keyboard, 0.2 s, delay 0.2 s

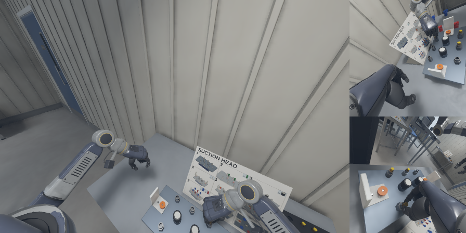R 153 645 181, 0 100 1, -100 0 -9, 2, tips 15 34 124, 16 57 126, 6 45 62, -11 43 56, -22 42 51. L -166 523 356, 0 100 0, -96 0 -27, 22, tips 15 -21 124, 15 -73 125, 6 -43 74, -10 -40 66, -21 -39 60. Base. Camera 765, 0 54 84, 100 0 0

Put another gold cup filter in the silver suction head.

R> r24 e1 z7 thumb 0 -4 0 index 0 3 0 L> x1
